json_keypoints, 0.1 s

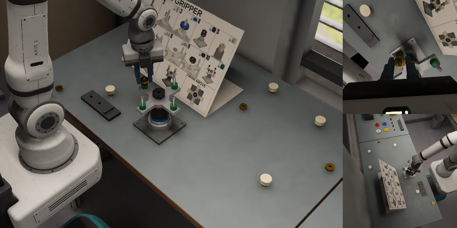R 397 -39 157, 0 1 -100, 84 -54 -1, 25. Base. Camera -301 -833 1068, 50 49 -71, 70 -72 0
{"arm": {"points": [397.7, -39.5, 276.7, 378.7, -26.5, 156.8, 416.1, -50.7, 156.5]}, "base": [0.0, 0.0, 0.000]}

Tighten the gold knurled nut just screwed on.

{"arm": {"points": [396.6, -40.2, 276.5, 388.2, -25.4, 156.6, 403.5, -54.2, 156.5]}, "base": [0.1, 0.0, 0.000]}
